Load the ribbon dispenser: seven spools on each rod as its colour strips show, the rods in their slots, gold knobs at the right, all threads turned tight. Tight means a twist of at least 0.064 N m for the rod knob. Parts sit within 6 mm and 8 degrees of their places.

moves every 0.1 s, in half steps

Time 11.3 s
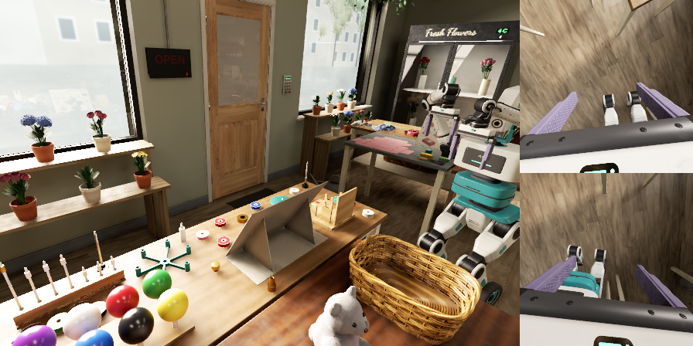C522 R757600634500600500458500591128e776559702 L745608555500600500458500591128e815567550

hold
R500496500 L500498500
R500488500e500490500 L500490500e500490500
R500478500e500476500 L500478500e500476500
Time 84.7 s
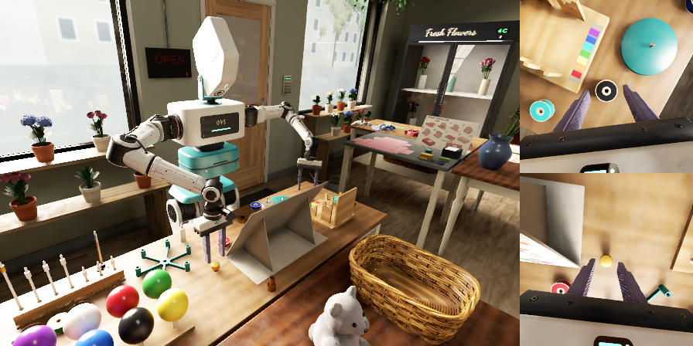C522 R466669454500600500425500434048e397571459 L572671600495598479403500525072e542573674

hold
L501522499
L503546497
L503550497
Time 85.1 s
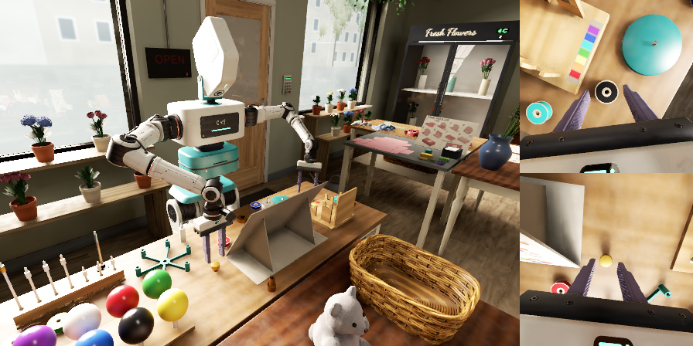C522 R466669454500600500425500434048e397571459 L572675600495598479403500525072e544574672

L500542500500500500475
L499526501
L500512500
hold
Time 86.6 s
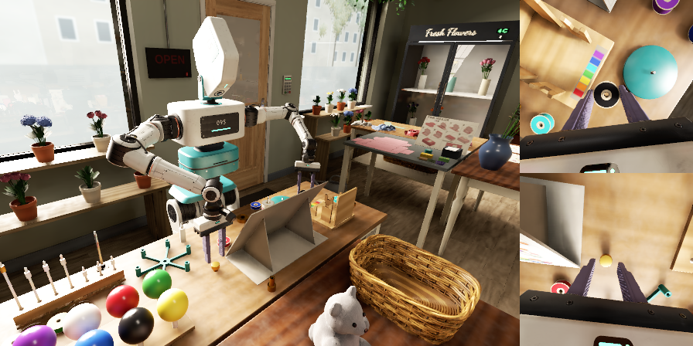C522 R466669454500600500425500434048e397571459 L566669585497598478401500516054e549574666

L465454416500484500500e542494449
L465454416500484500500e545490441
L465454413499484501500e543490434
L464454414499484501500e541490427
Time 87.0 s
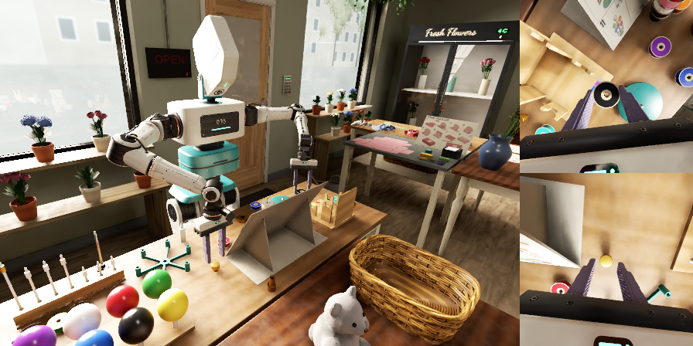C522 R466669454500600500425500434048e397571459 L559658566499598478400500504054e558573653

L461454417499486501500e535486419
L457454419499486501500e532484416
Re500506500 L449458422499486501500e526480414
L442460424499486501500
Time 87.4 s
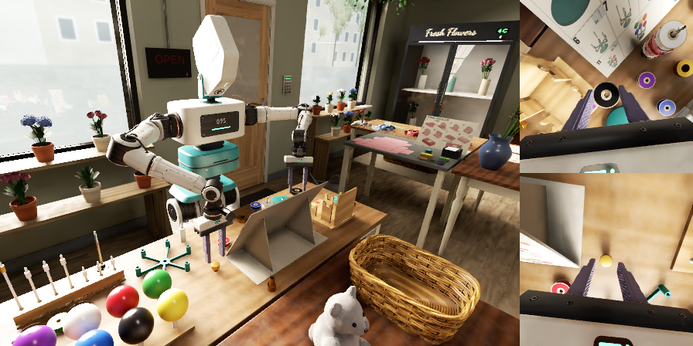C522 R466669454500600500425500434048e397571459 L549648548501598478400500493054e565569635

L436460430500486500500
L431458436500486500500
L426458442499486501500
L423458448499486501500e493470408
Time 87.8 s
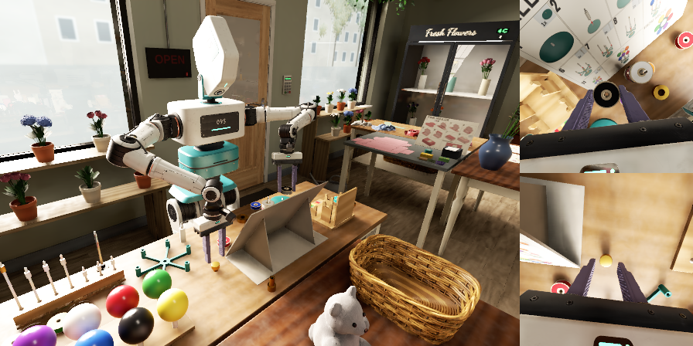C522 R466669454500600500425500434048e397571459 L534639534504598478402500482054e567564614

L419470452499484501500e486470404
L422484455499482501500
L439504467499484501500
L459518477499488501500
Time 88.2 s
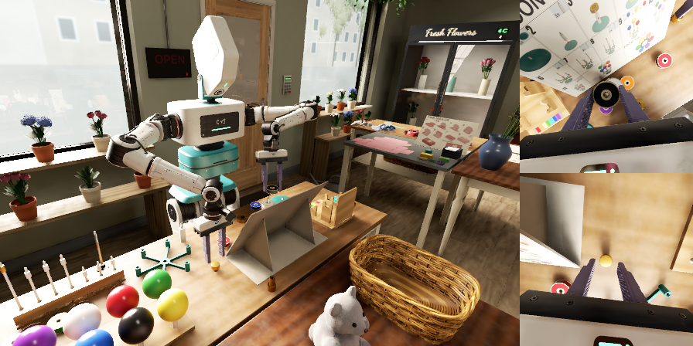C522 R466669454500600500425500434048e397571459 L518636525507598479405500470054e563560595

L481516488
hold
hold
hold
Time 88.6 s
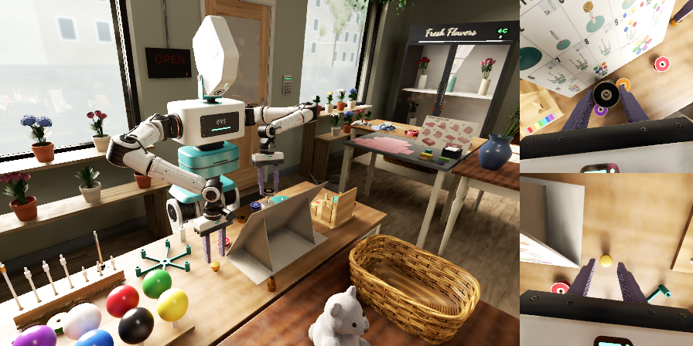C522 R466669454500600500425500434048e397571459 L515638523507597478405499467054e562561592

R501524501501500501500 L500510500
R503546503 L499522499
R501550501 L499530499
R500542500500498500475 L500532500
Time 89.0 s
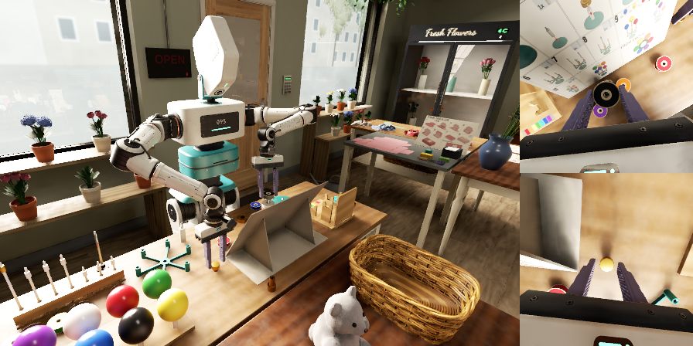C522 R466677454499600501425500434048e400575459 L515642523507597479405499468054e562563591

R500526500 L499532501
R500512500 L500530500501500499514
L500518500
hold
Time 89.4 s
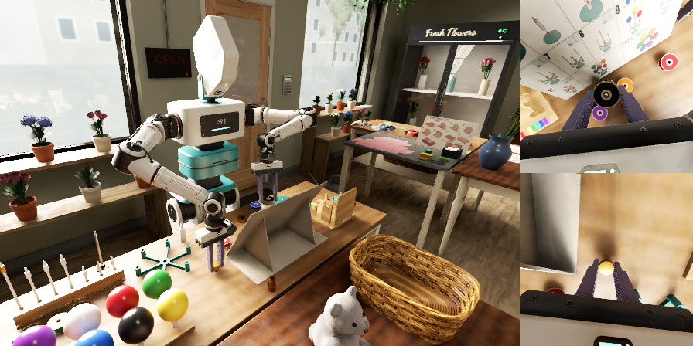C522 R466680454499600500425500433030e401577459 L515648523507598479405500468054e562566589

hold
hold
hold
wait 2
R502476504500498500500 L501476501501496501500
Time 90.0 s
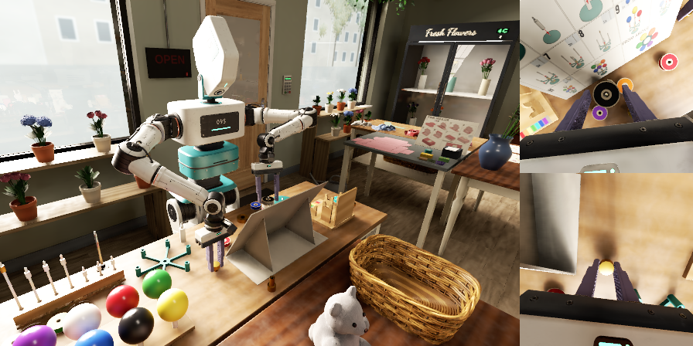C522 R466680454499600500425500433030e401577459 L515648523507598479405500468068e562566590

R502448513500496500500 L505450507501490501500e502466513
R504424528500488500500 L515430519501480501500
R508416545500480500500 L532426531503470503500
R509410553500476500500e496454502 L558450541503472503500
